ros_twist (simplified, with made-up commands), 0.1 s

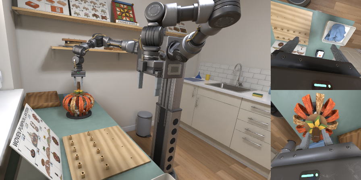R 554 -407 274, 0 0 -100, 98 -19 0, 40. L 432 430 443, 0 0 -100, 0 100 0, 110. Base. Camera 795 934 598, -50 -83 -25, -86 50 7

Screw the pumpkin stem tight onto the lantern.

right_twist: {linear: {x: 0.000, y: 0.000, z: 0.000}, angular: {x: 0.01, y: 0.02, z: 1.93}}
right_gripper: {position: 0.040}
left_twist: {linear: {x: 0.000, y: 0.000, z: 0.000}, angular: {x: 0.00, y: 0.00, z: 0.00}}
left_gripper: {position: 0.110}
cmd_vel: {linear: {x: 0.000, y: 0.000}, angular: {z: 0.00}}
